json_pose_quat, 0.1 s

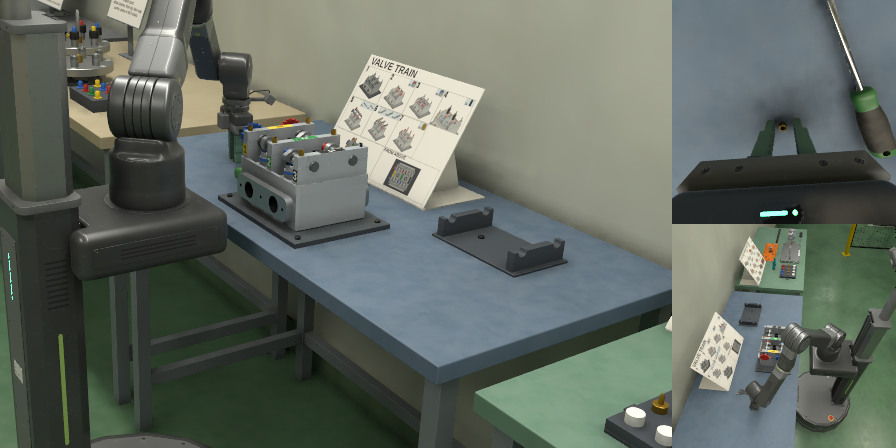R 471 365 14, 0 0 -100, -16 -99 0, 26. Base. Camera -646 -1530 695, 57 74 -36, 81 -59 5
{"arm": {"position": [0.471, 0.365, 0.014], "rotation": [0.000, 0.997, -0.080, 0.001], "gripper": 0.026}, "base": [0.000, 0.000, 0.000]}

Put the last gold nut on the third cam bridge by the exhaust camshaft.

{"arm": {"position": [0.471, 0.365, 0.015], "gripper": 0.009}}
